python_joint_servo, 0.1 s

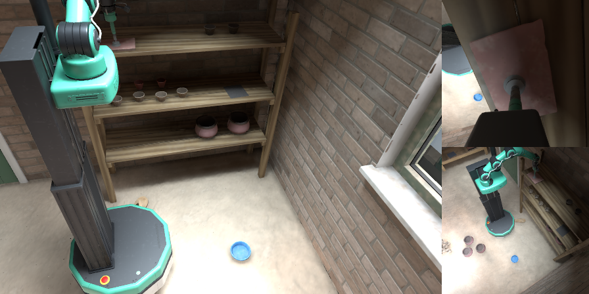R joints -83 57 -3 70 -1 52 -86, 137 575 1153, 3 7 -100, 19 98 7, 0. Torso joints 981. Camera 227 -1022 1847, 23 71 -67, 96 -26 5
arm.servo_j([-1.443, 0.997, -0.054, 1.223, -0.021, 0.906, -1.499])
arm.gripper.move(0.000)
torso.move(0.981)

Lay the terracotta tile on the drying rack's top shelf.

arm.servo_j([-1.444, 0.995, -0.054, 1.224, -0.020, 0.908, -1.498])
arm.gripper.move(0.040)
